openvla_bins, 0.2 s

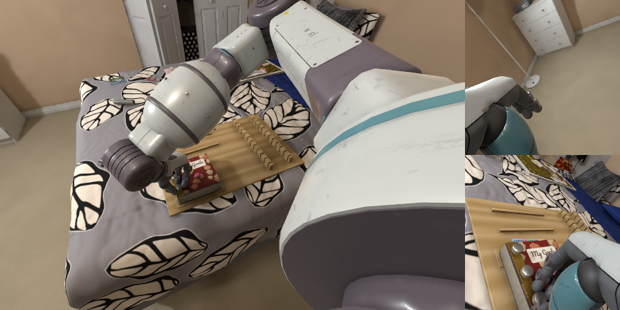R -173 95 657, 1 71 71, 40 -65 65, 15, tips 21 38 154, 34 74 155, 8 73 154. L -713 206 120, 0 71 71, 87 35 -35, 119, tips 22 14 152, 30 -130 154, 6 -130 154. Base. Head -60 45. Camera 1304, 0 -71 -71

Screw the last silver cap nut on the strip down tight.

128 128 128 128 128 128 41 128 125 128 128 131 128 128 132 129 128 128 128 128 128 128 255 128 128 128 128 128 128 128 128 128 128 128 128 128 128
